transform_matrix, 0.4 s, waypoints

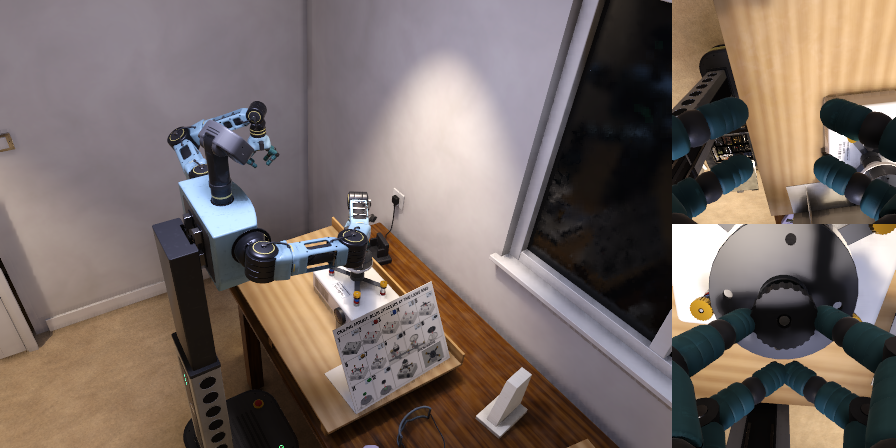R 525 -20 358, 0 0 -100, 12 -99 0, 30, tips 18 -23 130, 19 24 131, -19 6 126, -19 -5 125. L 332 375 567, 0 0 -100, 99 -14 1, 35, tips 19 25 110, 19 -25 110, -19 -25 110, -19 25 110. Base. Camera -323 -1265 1607, 42 68 -60, 86 -51 3
right matrix: 0.993 0.117 0.000 0.525 0.117 -0.993 0.001 -0.020 0.000 -0.001 -1.000 0.358; gripper: 0.030; thumb: 0.018 -0.023 0.130; index: 0.019 0.024 0.131; middle: -0.019 0.006 0.126; ring: -0.019 -0.005 0.125
left matrix: 0.141 0.990 0.005 0.332 0.990 -0.141 -0.003 0.375 -0.002 0.005 -1.000 0.567; gripper: 0.035; thumb: 0.019 0.025 0.110; index: 0.019 -0.025 0.110; middle: -0.019 -0.025 0.110; ring: -0.019 0.025 0.110
base: 0.000 0.000 0.000

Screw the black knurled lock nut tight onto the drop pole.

right matrix: 0.990 -0.144 -0.002 0.525 -0.144 -0.990 -0.001 -0.015 -0.002 0.002 -1.000 0.359; gripper: 0.015; thumb: 0.018 -0.003 0.123; index: 0.020 -0.008 0.116; middle: -0.019 -0.006 0.120; ring: -0.019 0.006 0.119
left matrix: 0.141 0.990 0.005 0.332 0.990 -0.141 -0.001 0.375 0.000 0.005 -1.000 0.567; thumb: 0.019 0.026 0.110; ring: -0.019 0.025 0.109
